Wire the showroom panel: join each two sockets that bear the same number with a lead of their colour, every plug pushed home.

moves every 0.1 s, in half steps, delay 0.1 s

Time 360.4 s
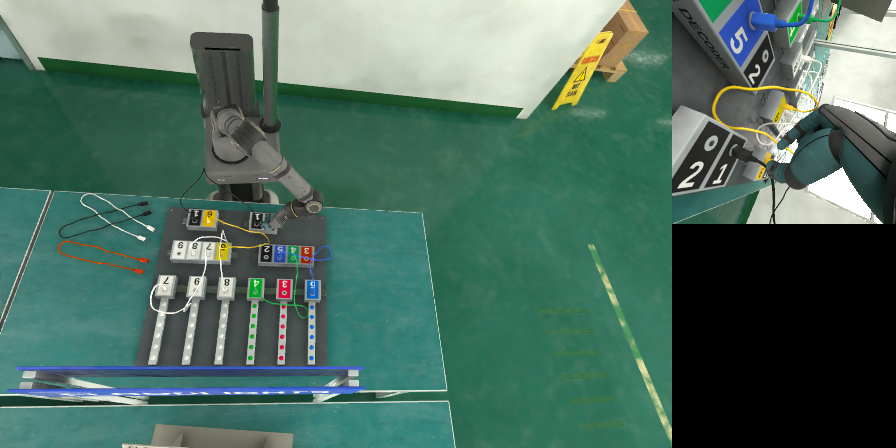C561 R480815420435564542449505414008t512526603i512558605m506537556e466730444

R435456469459512485500t501498501m500501503
R419472470458512483500m500501503
R409486470460514481500
R403492471459514479500
R403496473461514479500
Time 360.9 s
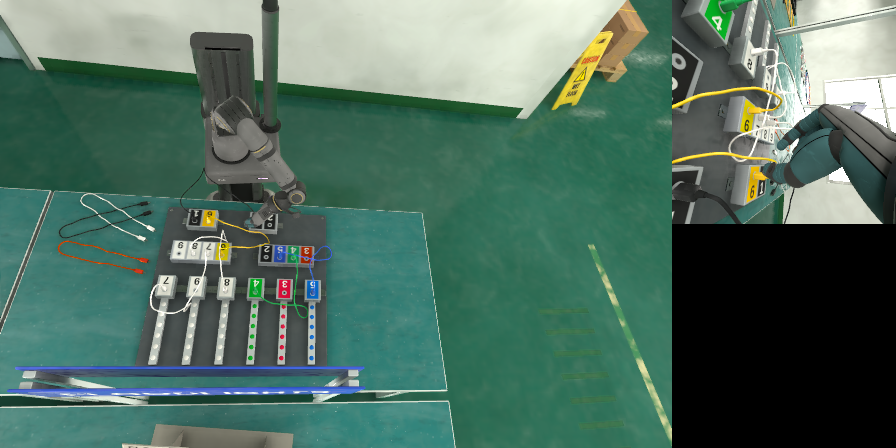C561 R466806412448583523440485421011t513523604i512557605m506537562e456717453

R403496473463514476500
R403498471467514474500
R401498472468514469500
R401498472471512467500
R402498474473510464500
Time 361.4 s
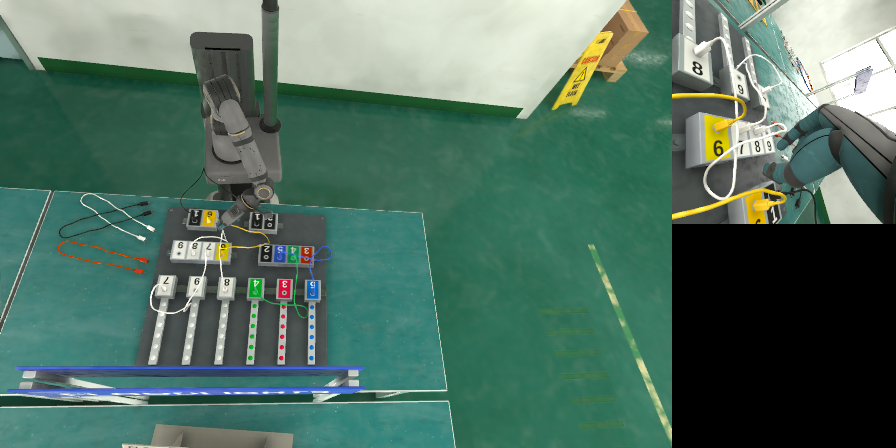C561 R445806405468595504428478434011t513523604i512557605m506537562e446708463

R402498474475506462500
R401498472476504460500
R401498472480500457500
R401500472482494457500
R403500471484488458500
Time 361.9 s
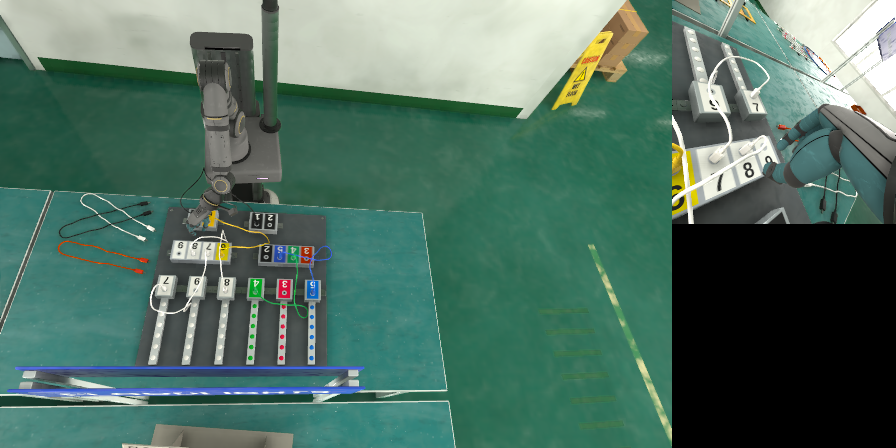C561 R424805399498599487421490439011t513523604i512557605m506537562e440704475

R403500469486484460500
R403500469488480459500
R401500470487476462500e438518471
R401498470487472464500e428526464
R400498468486470468500
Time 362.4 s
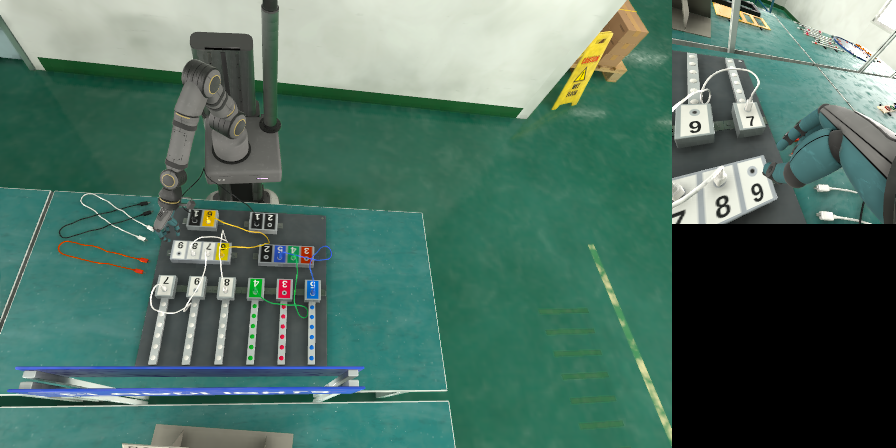C561 R404806392530593480430507429011t513523604i512557605m506537562e431705473

R402498467486468470500
R405500469485466472500
R405502469483464473500
R405504469481462475500
R405512469481462477500
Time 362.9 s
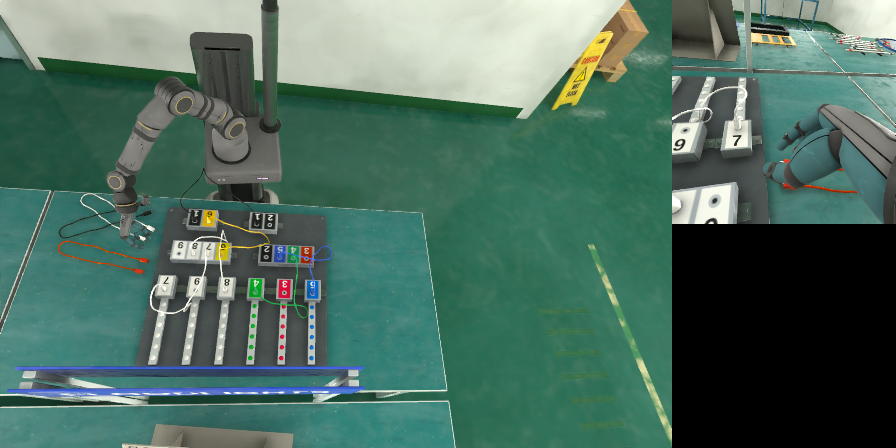C561 R385805386553583481450512414011t513523604i512557605m506537562e413716463

R409522468480462481500
R422538472478464482500
R439556477479466484500
R463574487482474489500
R483582495489484494500
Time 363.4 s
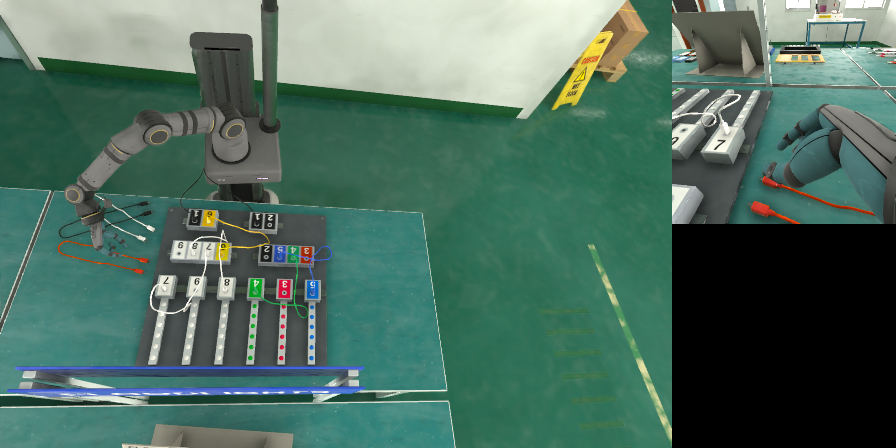C561 R366813379571570488481503402011t513523604i512557605m506537562e392743455

R496574499
R500558498
R502534498
R500516498
hold
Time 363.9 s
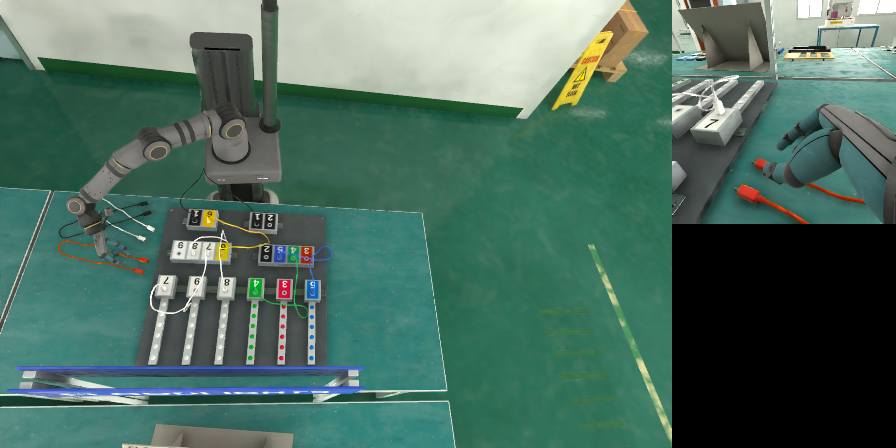C561 R365826379572568489485500401011t513523604i512557605m506537562e388761453

hold
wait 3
R502498500
R504498499
hold
hold
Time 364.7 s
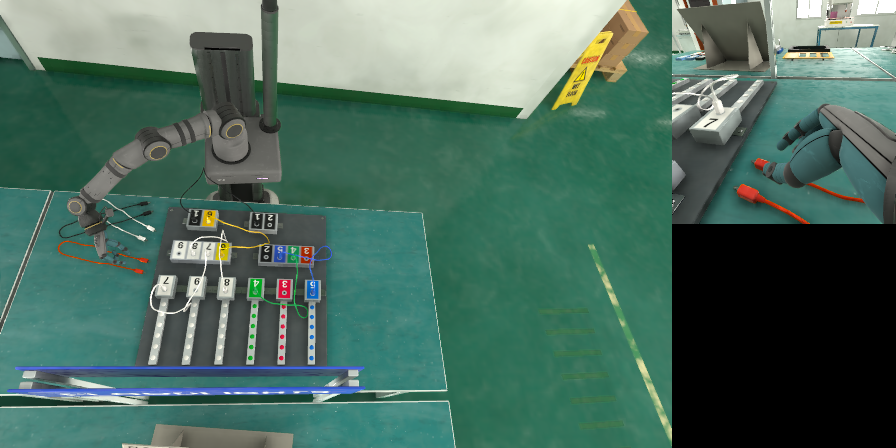C561 R365826379572568489485500401011t513523604i512557605m506537562e388761453

hold
R509510506
R519520513
R528538521500502500500
R533550524500504500500
R528558521
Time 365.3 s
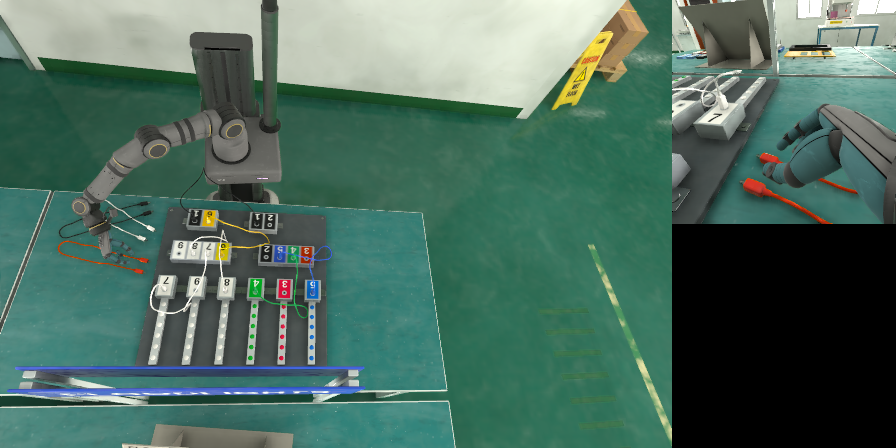C561 R367829380572568489485500401011t513523604i512557605m506537562e388759454

R521556514
R512546508
R507532505
R502518502
hold
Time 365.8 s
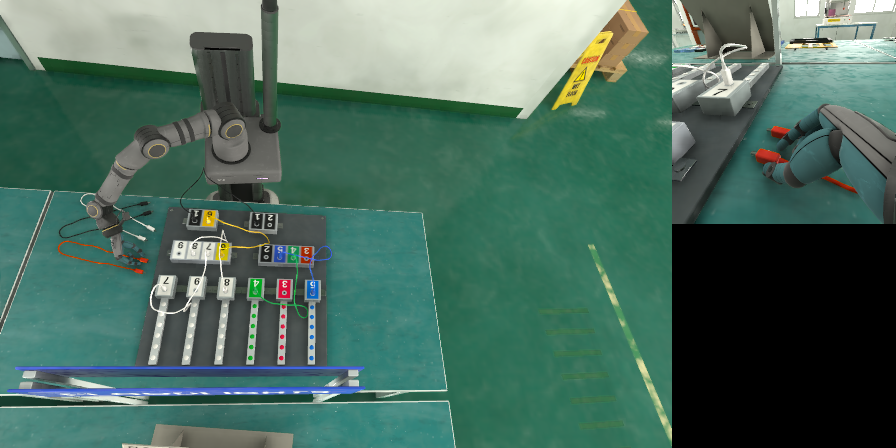C561 R372840384572568488483500401011t513523604i512557605m506537562e387761454

hold
hold
R502502500500502502500t499505500i500495500
R502502500501502504500
Rt499505500i500494500
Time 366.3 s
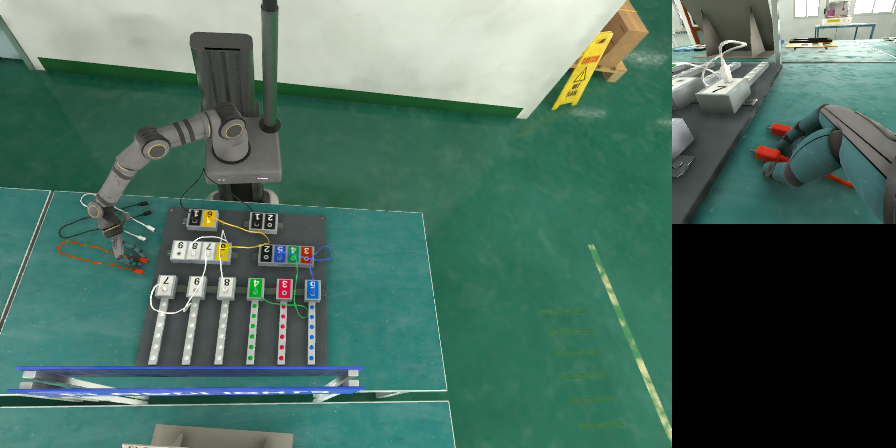C561 R372841384572568487483500401010t514523605i513556606m506537562e387762454

Rt499505500i500494500
Rt499505500i501494500
Rt499501500
Rt500507497i502492497
R502502500t500513495i502486494m500500497
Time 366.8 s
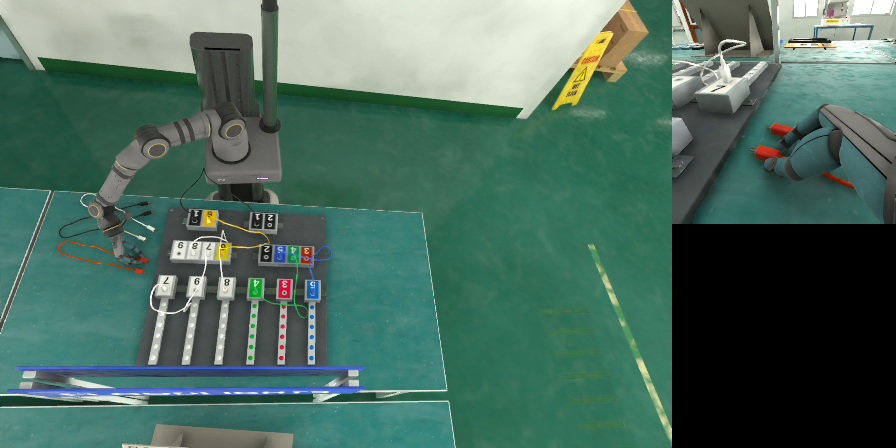C561 R372841384571569487482499402003t514528605i513551607m506537562e387761455

R500488500500502500500t501519493i503482492
R498468500
R496442501498502498500t501516494i501486494m500500497
R494420501496502499500t502510497i497490496
R492398501491502498500t504507498i497492497m500500497
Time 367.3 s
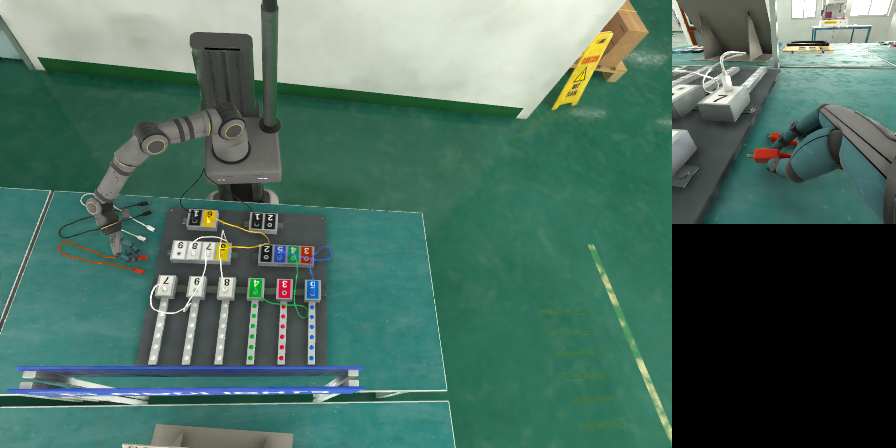C561 R371835384571569486481499402001t511530604i516549606m506537558e387757455

R491380504489502498500
R491370504487502498500m500500498
R491368504487502498500m500500498
R491368504487502498500
R491368504486502499500e524438522
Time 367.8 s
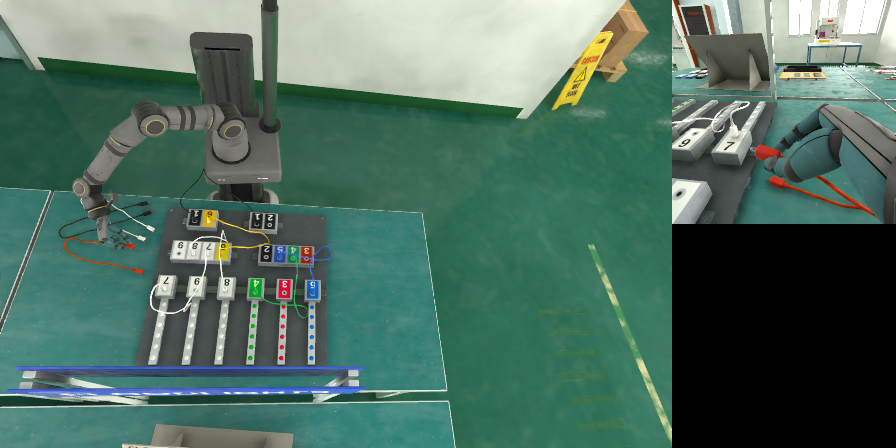C561 R369808385571567478479491403002t514529605i513549605m506537555e390740461

R491368504484502499500m500501498
R489368504484500499500
R489370504484500501500t500510497
R489368504482500501500t500511496i502489496
R489368504482502501500t500513496i502487496
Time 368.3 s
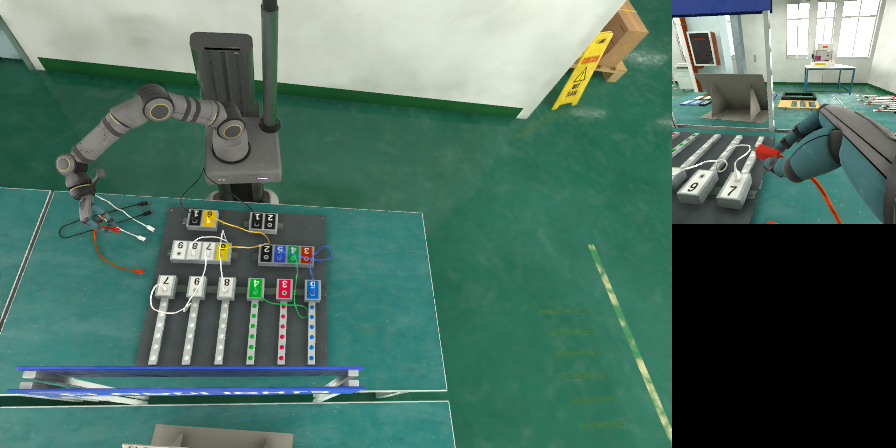C561 R366779385571564470478479405002t514529605i513549605m506538552e395728466

R489370504480502502500t501511496i502489496
R489370504478502502500t500509497i501491497
R489370506476502502500t501511496i502489496
R491368506474502505500t501513496i502488496
R493368507475502507500t501515495i502486495
